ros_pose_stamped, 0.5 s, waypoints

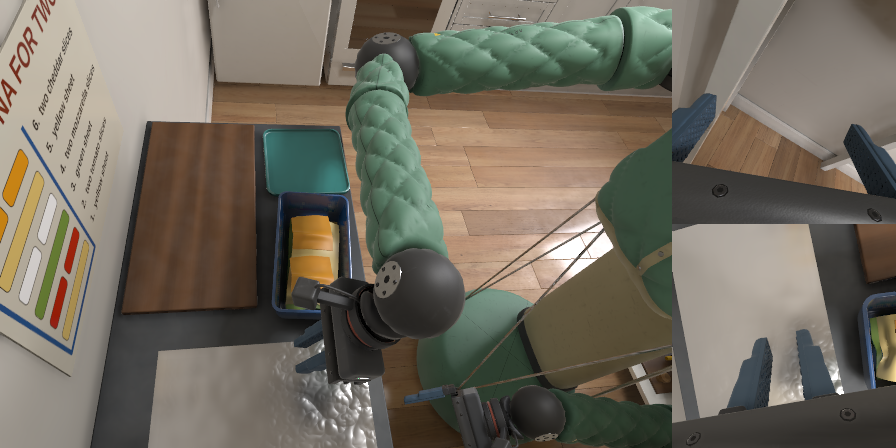R 785 153 1007, 46 0 -89, -2 -100 0, 22. L 560 243 735, 90 0 -44, 17 -93 34, 110. Camera 847 303 1559, -19 -52 -83, -98 13 15
right_pose: {position: {x: 0.7847, y: 0.1531, z: 1.0070}, orientation: {x: 0.971, y: -0.008, z: 0.237, w: 0.000}}
right_gripper: {position: 0.0225}
left_pose: {position: {x: 0.5595, y: 0.2428, z: 0.7352}, orientation: {x: 0.834, y: 0.162, z: 0.518, w: 0.101}}
left_gripper: {position: 0.1100}

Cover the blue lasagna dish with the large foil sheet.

right_pose: {position: {x: 0.8297, y: 0.1453, z: 0.9161}, orientation: {x: 0.972, y: -0.004, z: 0.237, w: 0.000}}
left_pose: {position: {x: 0.5595, y: 0.2431, z: 0.7352}, orientation: {x: 0.834, y: 0.162, z: 0.518, w: 0.101}}
